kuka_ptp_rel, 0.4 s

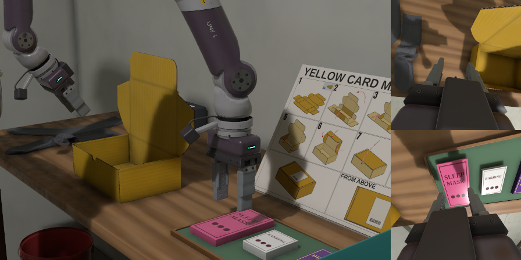R joints 19 56 20 78 0 27 -21, 482 -332 70, -1 0 -100, 4 -100 0, 56. L joints 9 21 50 111 -7 -39 -1, 434 227 143, 59 1 -81, 1 -100 -1, 56. Torso joints 805. Base. Camera -161 -1139 475, 55 79 -26, 82 -57 -1

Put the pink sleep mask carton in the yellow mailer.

R: PTP_REL {A1 0.00, A2 2.43, A3 -0.08, A4 -1.88, A5 0.09, A6 -0.28, A7 0.37}
R: GRIP(94.0)
